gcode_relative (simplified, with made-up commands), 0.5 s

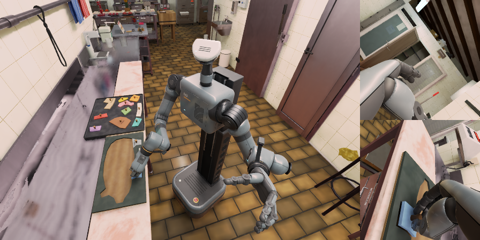R 531 2 48, 28 -39 -88, 81 59 0, 7, tips 17 35 123, 25 59 124, 6 57 124, -14 42 56. L 397 504 436, 97 -18 17, -16 -98 -12, 96, tips 17 13 122, 29 -106 123, 6 -107 125, -18 -107 121. Base. Camera 638 558 874, -45 -60 -66, -80 60 -1

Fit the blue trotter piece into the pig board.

T1 G91 G1 X0.4 Y-0.4 Z-8.4 A0.0 B0.0 C0.0 S0.0
